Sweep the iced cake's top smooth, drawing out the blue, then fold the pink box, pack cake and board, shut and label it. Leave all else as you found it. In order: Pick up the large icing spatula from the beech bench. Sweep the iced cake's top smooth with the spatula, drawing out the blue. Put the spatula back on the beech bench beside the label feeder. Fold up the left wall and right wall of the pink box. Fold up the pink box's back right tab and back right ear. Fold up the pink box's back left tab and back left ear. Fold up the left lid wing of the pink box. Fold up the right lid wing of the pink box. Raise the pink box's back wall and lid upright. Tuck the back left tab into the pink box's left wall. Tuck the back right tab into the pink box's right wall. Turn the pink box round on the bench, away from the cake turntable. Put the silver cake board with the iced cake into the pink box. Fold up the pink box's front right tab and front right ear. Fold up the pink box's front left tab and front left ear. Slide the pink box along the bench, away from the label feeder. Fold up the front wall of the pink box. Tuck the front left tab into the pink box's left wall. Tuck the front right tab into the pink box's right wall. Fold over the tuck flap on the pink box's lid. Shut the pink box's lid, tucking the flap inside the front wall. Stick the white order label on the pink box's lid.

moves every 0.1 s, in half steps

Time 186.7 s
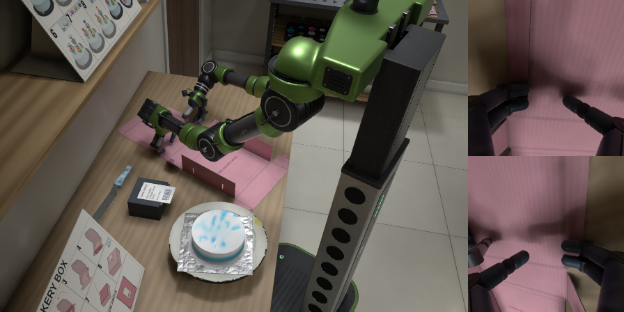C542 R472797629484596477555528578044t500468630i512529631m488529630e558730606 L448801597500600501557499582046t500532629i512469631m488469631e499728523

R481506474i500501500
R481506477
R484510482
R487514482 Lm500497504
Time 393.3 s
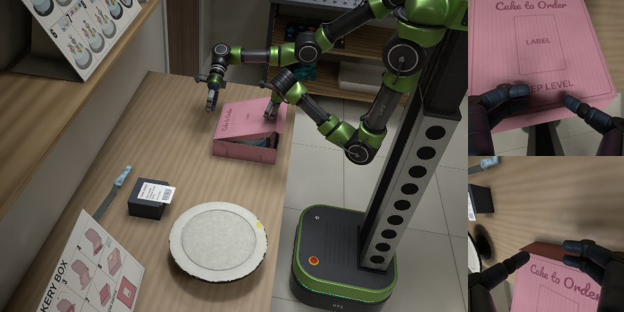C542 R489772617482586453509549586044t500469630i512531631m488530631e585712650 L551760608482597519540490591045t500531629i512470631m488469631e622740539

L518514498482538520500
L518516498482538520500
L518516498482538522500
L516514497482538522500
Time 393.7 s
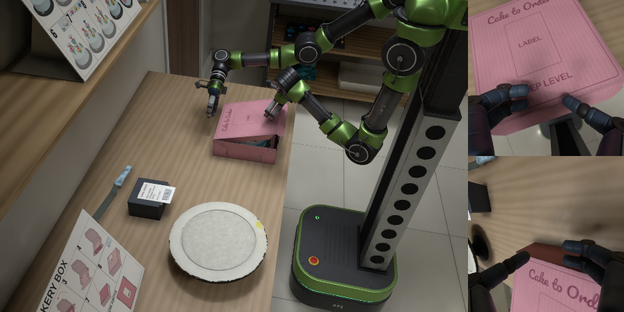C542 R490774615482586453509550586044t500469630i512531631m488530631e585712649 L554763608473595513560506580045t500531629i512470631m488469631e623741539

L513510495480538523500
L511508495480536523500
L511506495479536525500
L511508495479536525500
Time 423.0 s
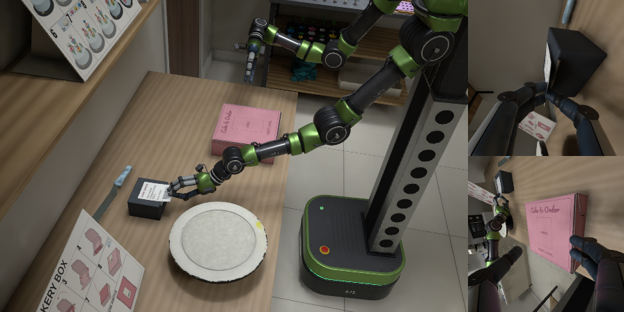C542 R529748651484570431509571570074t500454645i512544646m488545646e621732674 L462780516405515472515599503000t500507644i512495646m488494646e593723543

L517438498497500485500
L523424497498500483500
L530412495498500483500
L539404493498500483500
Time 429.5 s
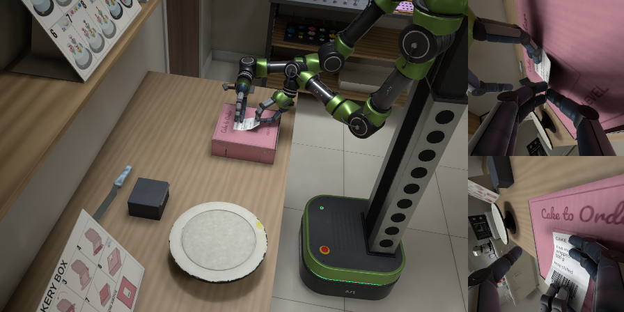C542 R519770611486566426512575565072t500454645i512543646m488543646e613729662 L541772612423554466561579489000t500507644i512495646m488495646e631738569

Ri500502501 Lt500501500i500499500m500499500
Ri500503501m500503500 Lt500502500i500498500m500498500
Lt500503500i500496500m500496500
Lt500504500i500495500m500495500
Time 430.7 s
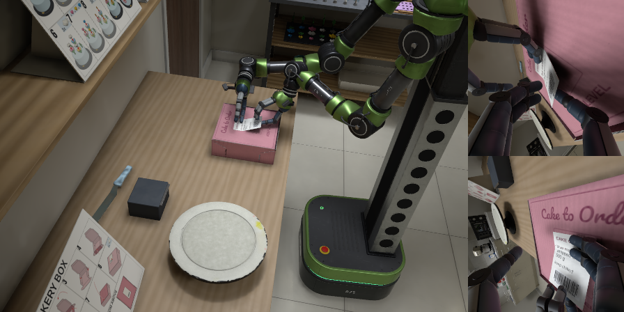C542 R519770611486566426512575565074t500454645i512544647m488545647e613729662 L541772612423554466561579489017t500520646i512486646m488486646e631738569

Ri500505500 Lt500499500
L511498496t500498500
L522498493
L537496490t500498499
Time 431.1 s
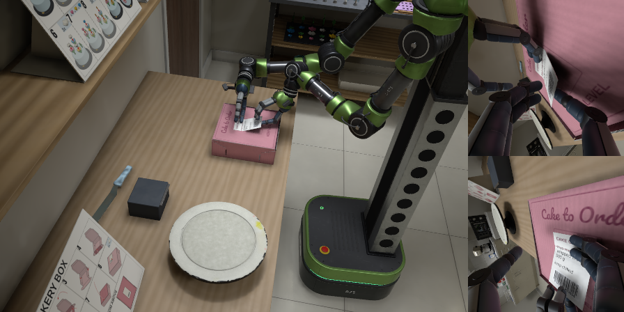C542 R519770611486566426512575565074t500454645i512545647m488546647e613729662 L542772611423554466560579489016t500519646i512486646m488486646e632738569

R507498498i500504500m500501500 L550488487501500504500
R514486493 L564476472501502513500t500498499
R524476487i500502500m500499500 L571466459504502519500t500499500
R519476488i500499500 L554470462502502517500t500499500
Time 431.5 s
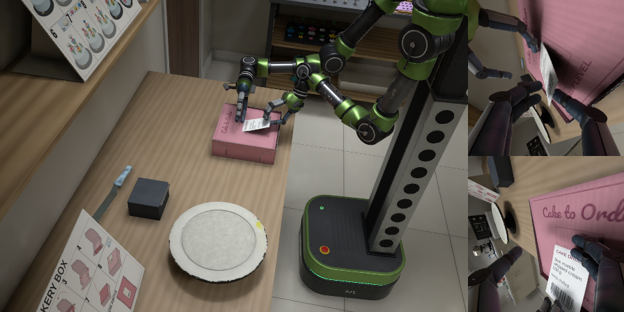C542 R520769611486566426512575565076t500454645i512548647m488546647e615730662 L551769608420550467556582489014t500517645i512486646m488486646e640740561

R514484491i500497500 L530480476502500511500
hold
hold
hold
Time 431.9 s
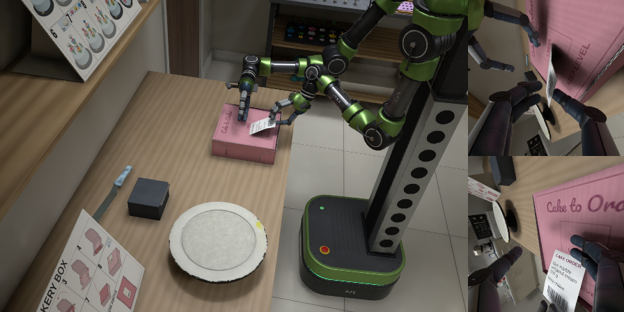C542 R522767610486566426512575565075t500454645i512546647m488546647e617731661 L555766605418547468552585490014t500517645i512486646m488486646e643741557

hold
hold
hold
R502498499 L504500499t500500501
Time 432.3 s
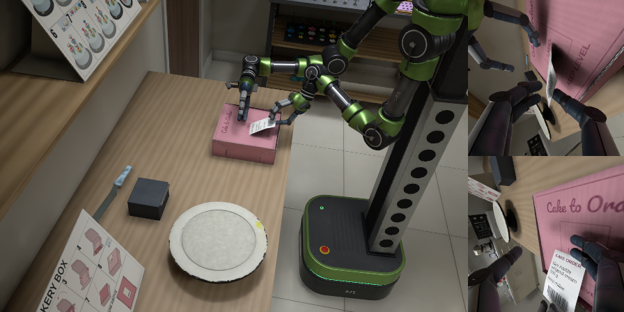C542 R522767610486566426512575565075t500454645i512546647m488546647e617731661 L555766605418547467552585490014t500517645i512486646m488486646e643741557

hold
R500498498
hold
hold
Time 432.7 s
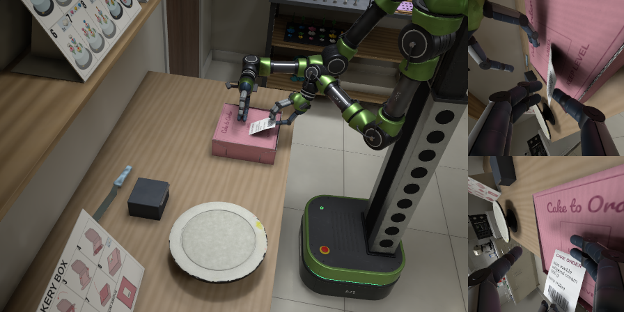C542 R522767609486566426512575565075t500454645i512546647m488546647e617731661 L555766605418547467552585490014t500517646i512486646m488486646e643741557

hold
R525500492 L514478458501512502500t500509499i500491500m500491500
R544502486 L522460417502524507500t500520499i500483500m500483500
R546514486 L523450380504532509500t500527498i500477500m500478500
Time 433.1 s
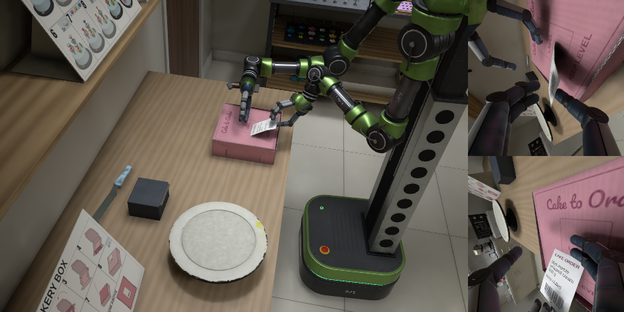C542 R524767609486566426512575565075t500454645i512546647m488546647e620732661 L556764600416546472551585487027t500524646i512480646m488480646e648741551

R531522489 L514448365505536512500t500537496i500474500m500474500
R514520495 L496454361504536511500t500533495i500480500m500480500
R504510499 L484460362504536511500t500525495
R510492502 L476466369504534511500t500513497m500494500
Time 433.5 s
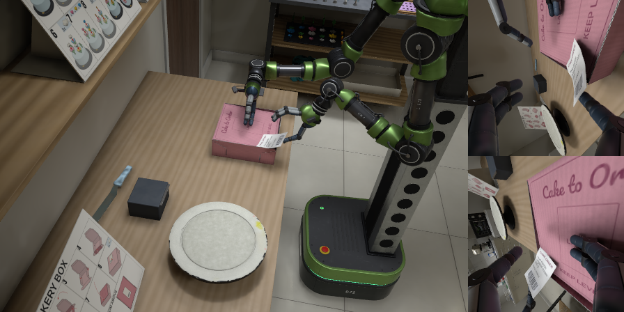C542 R528770607486566426512575565075t500454645i512546647m488546647e623734661 L556756577410542492543588480090t500562642i512455647m488455647e667738537

R522478503 L476468375504532511500t500504500
R540476497 L485474406502524511500t500498502
R554486490 L495484445t500493503
R548504487 Lt500490503
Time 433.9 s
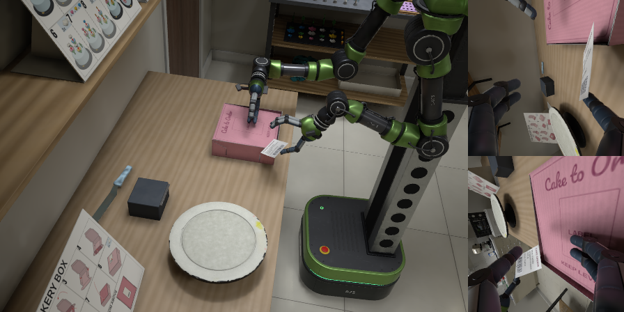C542 R533767607486566426512575565075t500454645i512546647m488546647e629736661 L553752561408538507535590476094t500564642i512453646m488453647e681735544

R533522491 Lt500489503
R515524495 Lt500490503
R506514499 Lt500491502
R503488503 Lt500493501
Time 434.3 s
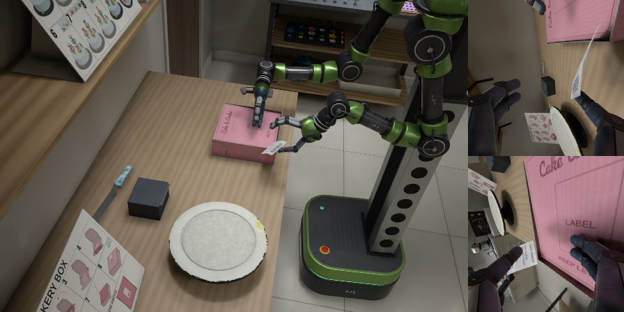C542 R537770606486566426512575565075t500454645i512546647m488546647e633737660 L553752560407537508534591475082t500552646i512453646m488453647e681735545

R505462512 L502498500t500495501
R510438535 Lt500497500
R518422564
R523420592
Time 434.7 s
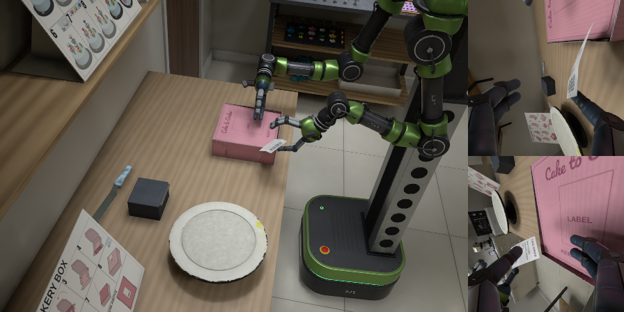C542 R538762611486566426512575565075t500454645i512546647m488546647e634738661 L553752560407537507534591475077t500547646i512453646m488453647e681735545

R528426607
R532440617 Lt500501500
R535452621 Lt500502500
R536460624
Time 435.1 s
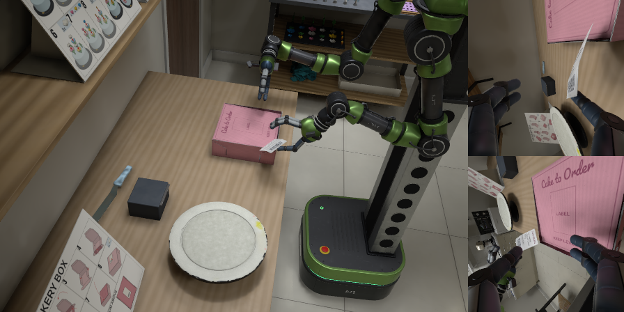C542 R543751629486566426512576564075t500454645i512546647m488546647e637738665 L552752560407537507534591475078t500548646i512453646m488453647e681735545

R538464626 Lt500502500
R537464628
R538466626 Lt500502499
R529474595
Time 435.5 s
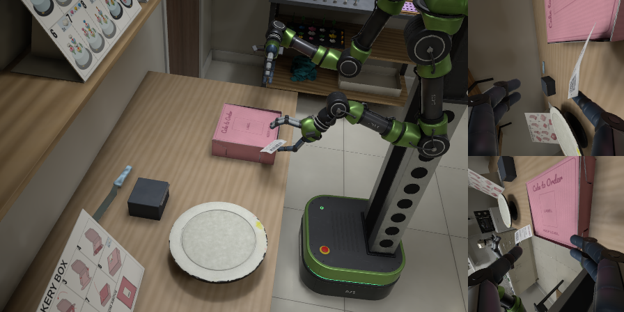C542 R549745650486565426512576564075t500454645i512546647m488546647e637738670 L553752560407537507534591475080t500550646i512453646m488453647e681735545

R518486554
R507494520
hold
hold
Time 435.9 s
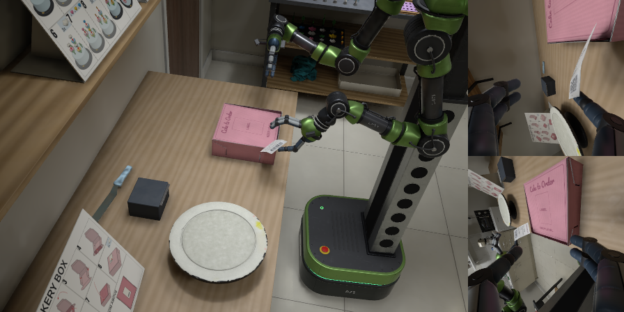C542 R551743657486566426512576564075t500454645i512546647m488546647e636737672 L553752560407537507534591475081t500551645i512453646m488453647e681735545

hold
hold
Lt500499501
hold
hold
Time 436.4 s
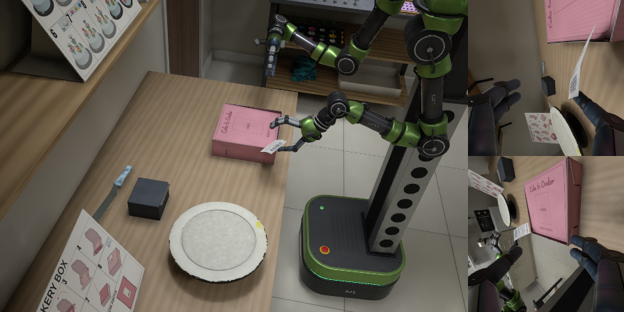C542 R551743657486566426512575565075t500454645i512546647m488546647e636737672 L553752560407537507534591475080t500550646i512453646m488453647e681735545

R500498500
hold
hold
hold
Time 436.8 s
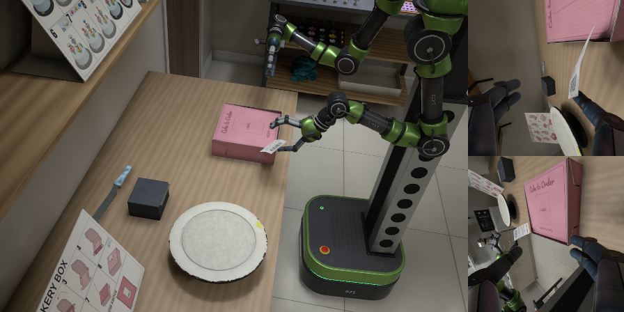C542 R550743658486566426512575565075t500454645i512546647m488546647e636737673 L552752560407537507534591475080t500550646i512453646m488453647e681735545

R470506472501496504500 L490488518497492503500
R439514444502492509500 L477476538494482507500
R414520422501488513500 L464468555491476510500t500500499
R403520415503488515500 L459468560491474512500
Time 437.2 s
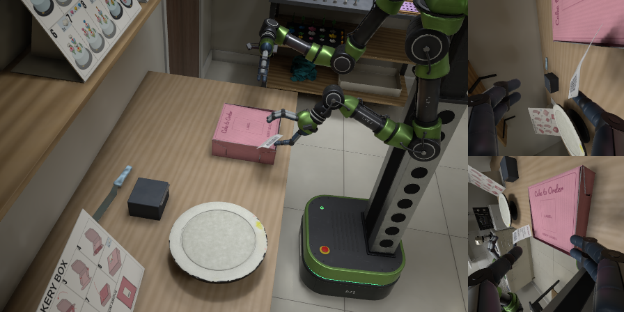C542 R540746649487565425505576565075t500454645i512546647m488546647e630736672 L548748566406534497533591475080t500550646i512453646m488453647e674737542

R404520413503488515500 L458474564491474512500
R405520414503488515500 L459478566491474512500
R405520414503488515500 L461486569491474512500
R405520414503488515500 L459492568491474512500
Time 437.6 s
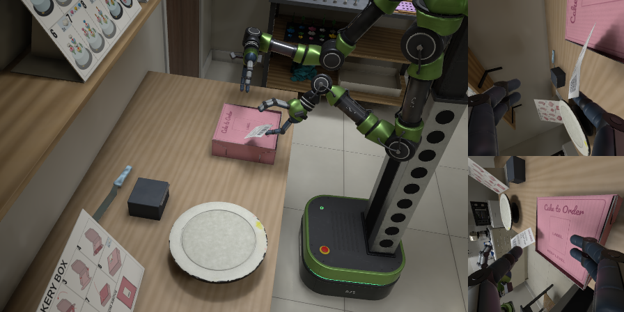C542 R524750634488565425494575566075t500454645i512546647m488546647e617730671 L541745577406527481531592475080t500550645i512453646m488453647e658740544

R404518413503488515500 L457496568491474512500
R410518419503488515500 L457498568491474512500
R436512441 L457500568491474512500t500500501
L457502568491476512500
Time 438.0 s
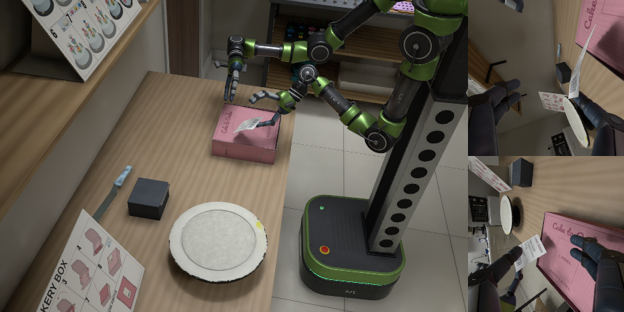C542 R510753622488565425485573566075t500454645i512546647m488546647e601720667 L533745588408518465528593475080t500550645i512453646m488453647e644741555

R493500488501500504500 L457502568493476513500
L462500565493476513500
L474498547494482509500
L486498525
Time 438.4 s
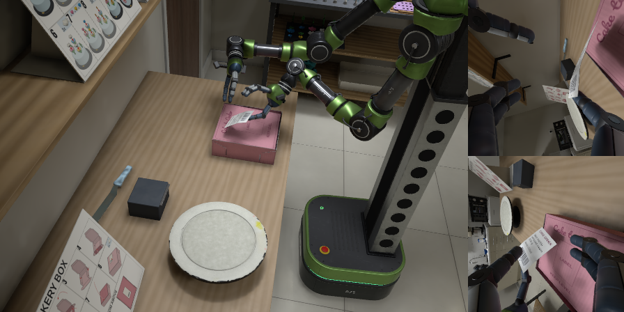C542 R510753622487565425484573567075t500454645i512546647m488546647e600720667 L527745597412511453525593474080t500550646i512453646m488453647e632738567

hold
hold
hold
Lt500500499
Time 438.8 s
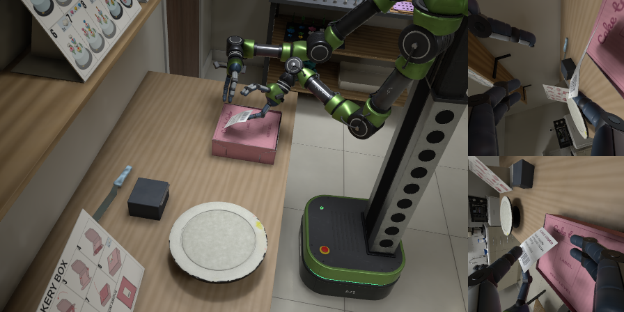C542 R510753622487565425484573567075t500454645i512546647m488546647e600720667 L527745598413511452525593474080t500550646i512453646m488453647e631738568

L502500499
hold
L500502498
hold
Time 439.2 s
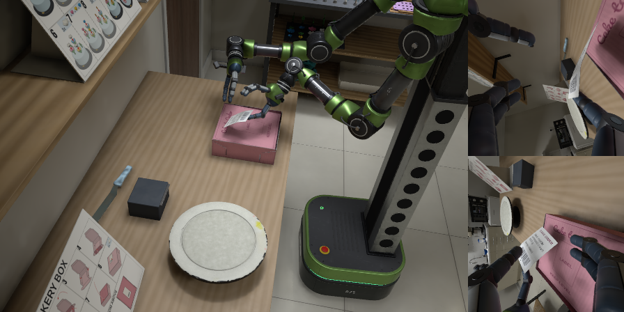C542 R509753622487565425484573567075t500454645i512546647m488546647e600720667 L527746598413511452526593474080t500550645i512453646m488453647e631738568

hold
hold
hold
Lt500500501 B500494505
B499483513
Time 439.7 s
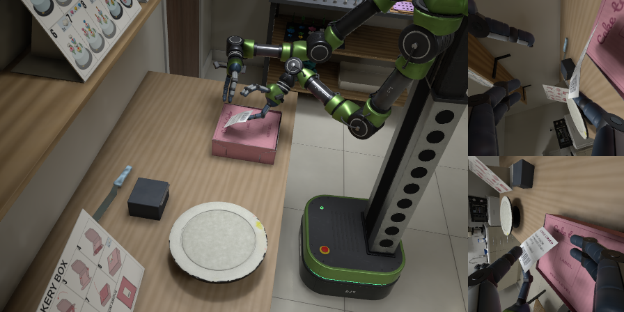C542 R509753621487565425484573567075t500454645i512546647m488546647e600720667 L527746597413511452526593474080t500550645i512453646m488453647e631738569

B499471521
B499461528
B499452535
B499445541
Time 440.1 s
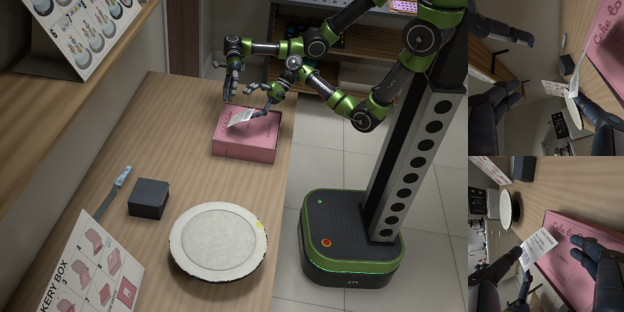C542 R511753624493565425478573565075t500454645i512546647m488546647e597720677 L530746601417511445528593476080t500550646i512453646m488453647e636738582

B499441545
B500439546
B500440545
Lt500500499 B499442543
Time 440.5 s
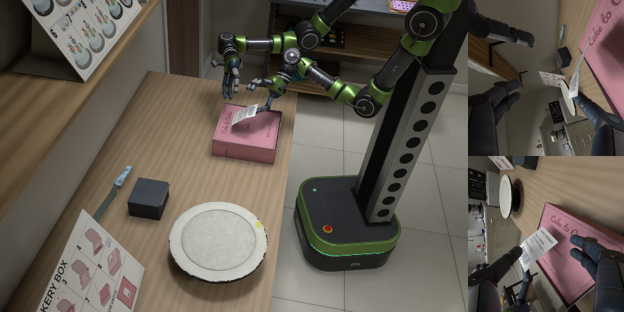C542 R512753628504565424469573561075t500454645i512546647m488546647e589720692 L533746608425511434531593480080t500550646i512453646m488453647e642738603

B499447539
B499455534
B499465527
B499475519
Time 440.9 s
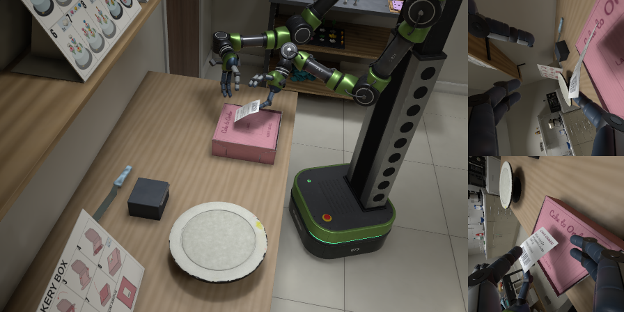C542 R512753631512565425463573558075t500454645i512546647m488546647e583720702 L536746614433510427533593483080t500550645i512453646m488453647e644738619

B500486510
hold
Lt500500501
hold
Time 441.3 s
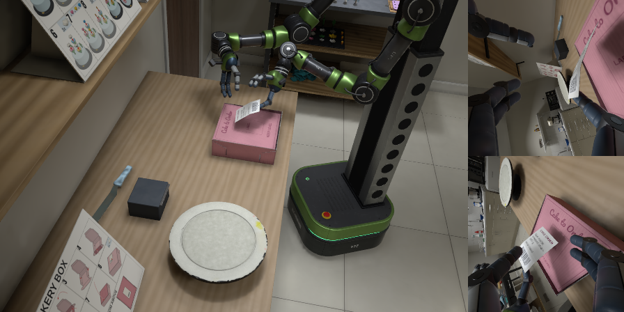C542 R512753631513565425462573557075t500454645i512546647m488546647e582720704 L536746614434511426533593484080t500550645i512453646m488453647e644738622

hold
hold
hold
R502498501
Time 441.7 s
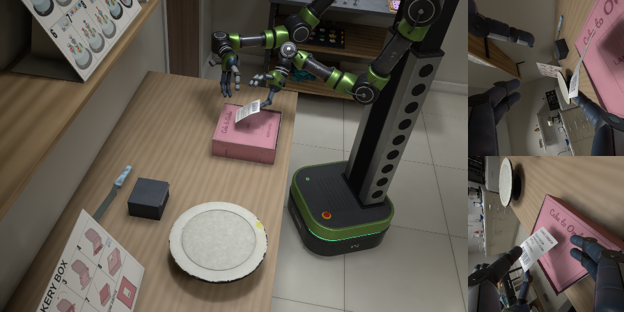C542 R512753631513565425462573557075t500454645i512546647m488546647e582720704 L536746615434511426533593484080t500550646i512453646m488453647e644738622

hold
hold
hold
Lt500500499 E495503
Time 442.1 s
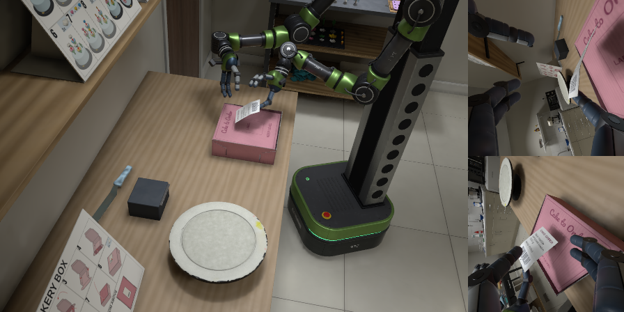C542 R512753631513565425462573557075t500454645i512546647m488546647e582720704 L536746615434511426533593484080t500550646i512453646m488453647e644738622

E479513
E463524
E458527
hold
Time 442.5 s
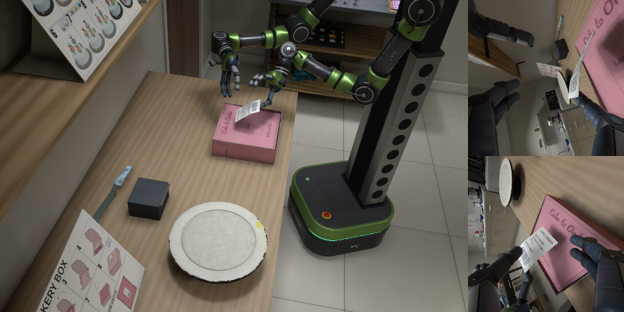C542 R512753631513565425462573557075t500454645i512546647m488546647e582720704 L536746615434511426533593484080t500550645i512453646m488453647e644738622

hold
hold
hold
Lt500500501
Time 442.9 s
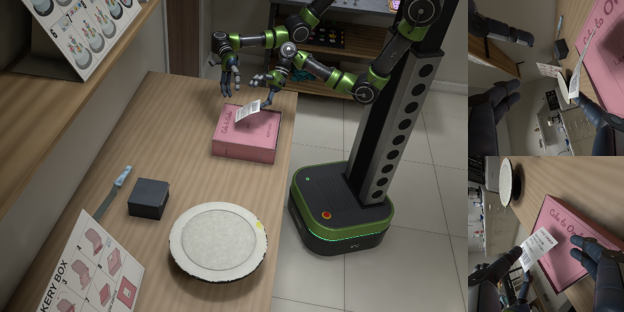C542 R512753631513565425462573557075t500454645i512546647m488546647e582720704 L536746615434511426533593484080t500550645i512453646m488453647e644738622

hold
hold
hold
L502502501500502500500
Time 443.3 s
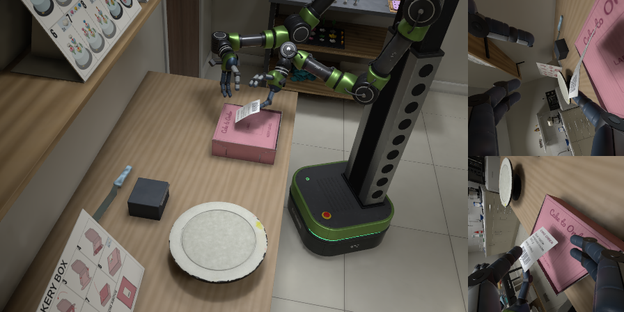C542 R512753631513565425462573557075t500454645i512546647m488546647e582720704 L536746615434511426533593484080t500550646i512453646m488453647e644738622

L500516504496510500500
L498534506491520500500
L498542506491518500500
R503500493 L499542502
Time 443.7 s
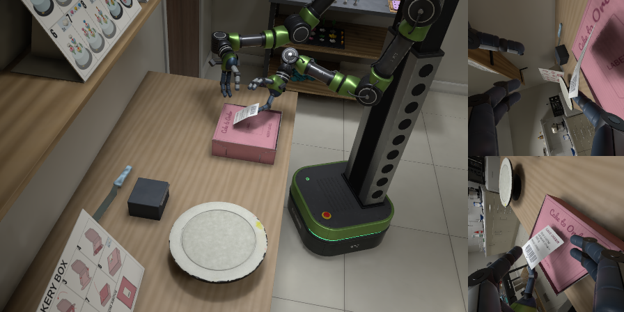C542 R512753631513565425462573557075t500454645i512546647m488546647e582720704 L535751616428508431531592478080t500550646i512453646m488453647e647739621

R500510461 L502536501t500500499
R496520424 L504532500499502502500
R504530399 L510530498501502503500
R518538394 L518532495502500505500
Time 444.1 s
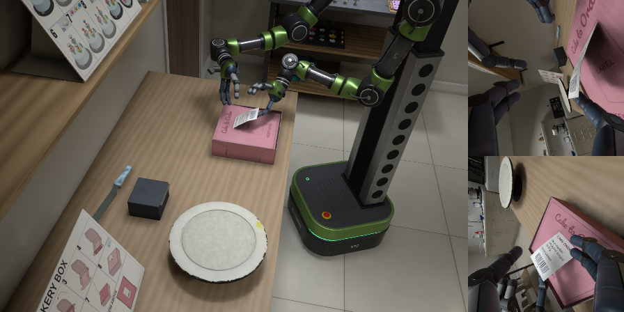C542 R512757619513565425462573557075t500454645i512546647m488546647e578716699 L536757616427507432530593477080t500550645i512453646m488453647e649739620

R537540414 L522534494502500505500
R551538437 L521536496502500505500
R558532462 L518534499502500505500
R557528479 L513530499502500505500
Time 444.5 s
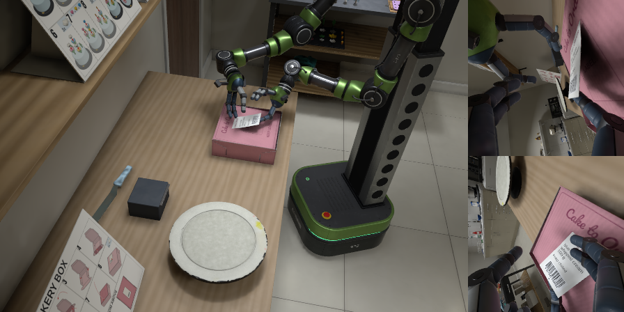C542 R519763609513565426462573557075t500454645i512546647m488546647e581717694 L539763615427505432527594478080t500550645i512453646m488453647e652740619

R542526490 L509520500500500504500t500500501
R526526496
R512524498
R506520501 L502500501
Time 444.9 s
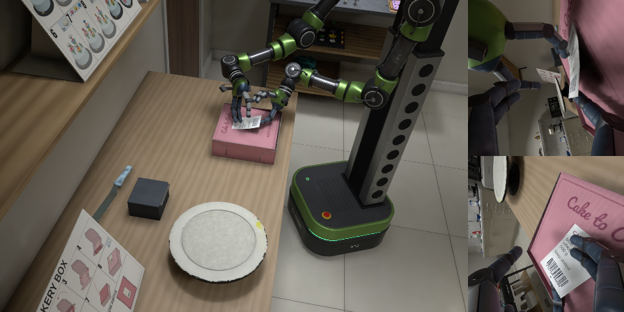C542 R523767608513565425462573557075t500454645i512546647m488546647e585720694 L539765615427504432526594478080t500550646i512453646m488453647e653740618

R504518500
R502514501
hold
R502502501
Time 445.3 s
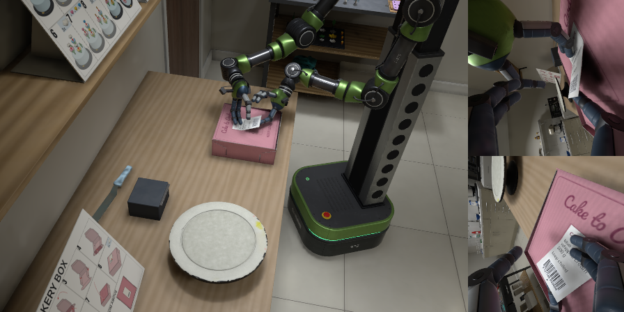C542 R523770608513565425462573557074t500454645i512546647m488545647e584719694 L539765615427504432526594478080t500550646i512453646m488453647e653740618

hold
Lt500500499
L509500500
L516500498
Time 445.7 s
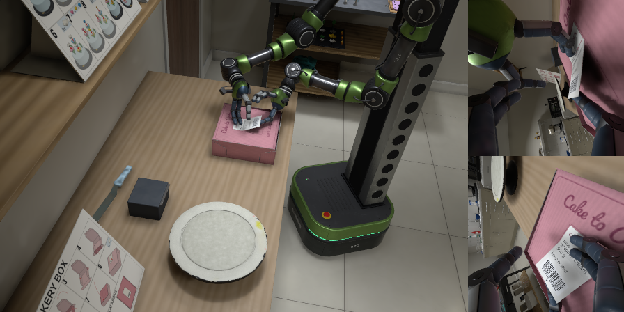C542 R523770608513565425462573557074t500454645i512546647m488545647e584719694 L540765615427504432526594478080t500550645i512453646m488453647e653740618

L524502495
L531500494
L538498493
L540498493t500499500
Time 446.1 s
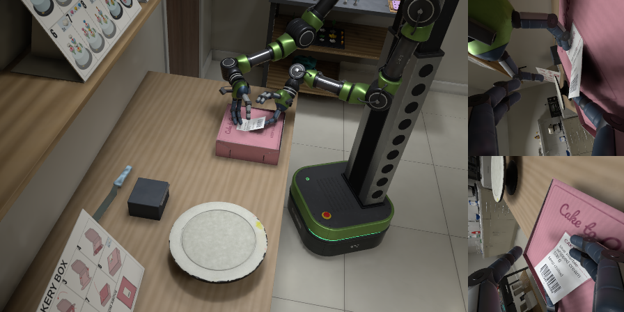C542 R523770608513565425462573557074t500454645i512546647m488544647e585719694 L544765614427504432525594478081t500550645i512453646m488453647e657740617

L530498496
hold
hold
Lt500499501
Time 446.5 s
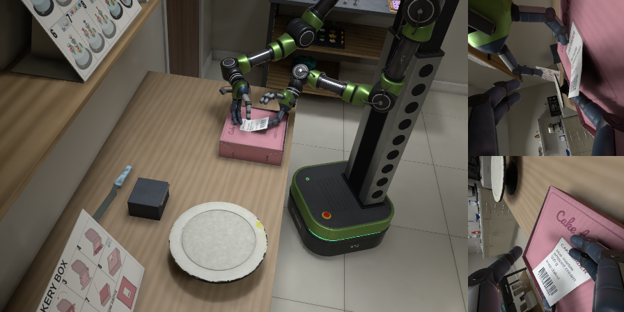C542 R523770608513565425462573557074t500454645i512546647m488544647e585719694 L547765613427504432525594478080t500550645i512453646m488453647e660741615

hold
hold
Rm500502499
hold
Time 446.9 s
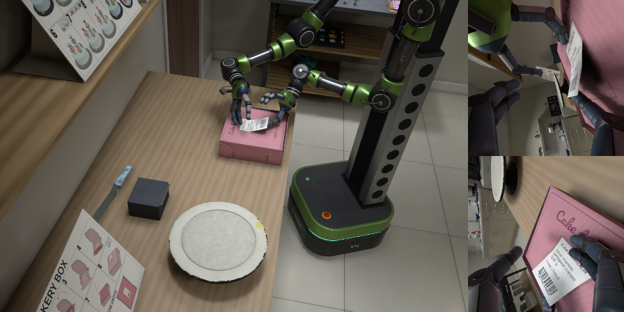C542 R523770608513565425462573557074t500454645i512546647m488544646e584719694 L547765613427504432526594478079t500549646i512453646m488453647e660741615

L502496501
Rm500503500
Lt500500499
L502498501
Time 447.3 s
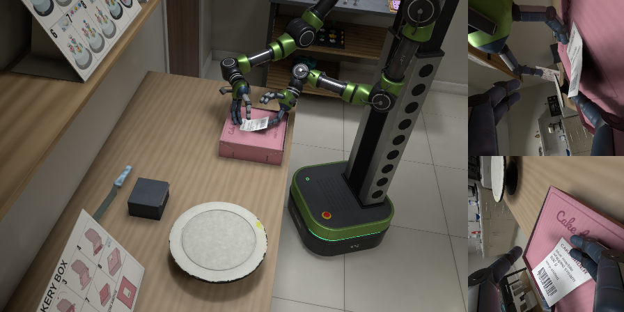C542 R523770608513565425462573557074t500454645i512546647m488545646e584719694 L547765613427504432526594478079t500549646i512453646m488453647e660741615

Lt500501499
hold
hold
Rm500503501
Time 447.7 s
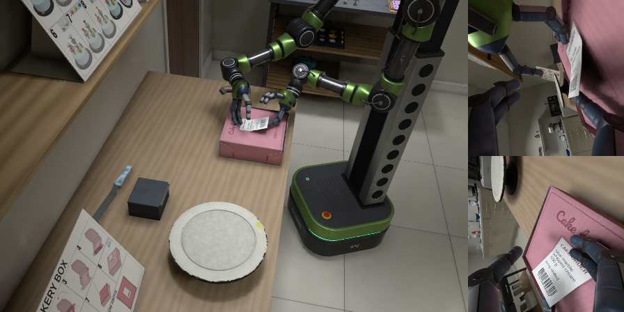C542 R523770608513565425462573557074t500454645i512546647m488545646e584719694 L547765613427504432526594478080t500550645i512453646m488453647e660741615

hold
L497502501498506488500
L492506503496512474500t500500501
L489510504494518465500
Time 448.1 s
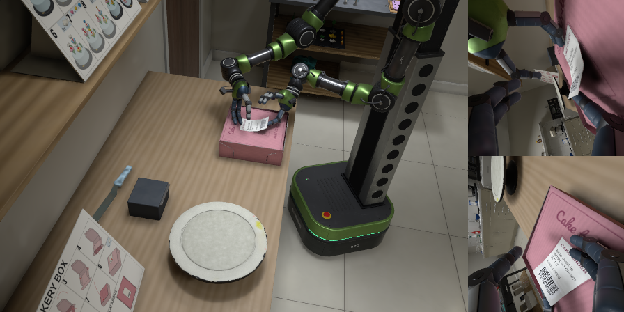C542 R523770608513565426462573557074t500454645i512546647m488544647e585719694 L546765614425509435532591476080t500550645i512453646m488453647e660741615

L489512504492520459500
L491514505492520459500
L491514505490520458500
L493514506489520460500
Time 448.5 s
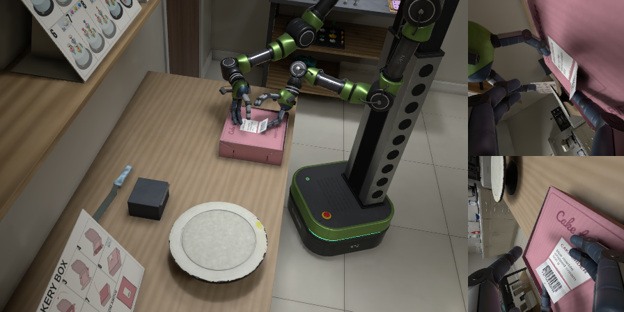C542 R523770608513566426462573557074t500454645i512546647m488544647e584719694 L544768615422525443550580466080t500550646i512453646m488453647e658741616

Rm500504500 L495514507487520459500
L497514507486520461500
L496512509486520461500
L496512509484520462500t500499499
